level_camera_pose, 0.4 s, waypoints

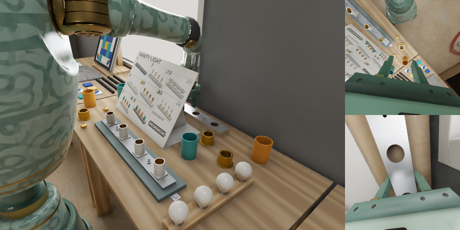R 85 483 954, 1 100 1, 81 -1 59, 58. L -402 104 814, 0 100 0, -94 0 34, 48. Base. Camera 1298, 1 48 88, 100 -2 0
R521621489501600501581499559058 L400526453500600500406500534048 B500500500

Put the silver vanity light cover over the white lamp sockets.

R521607489501600501581499559048 L399526453
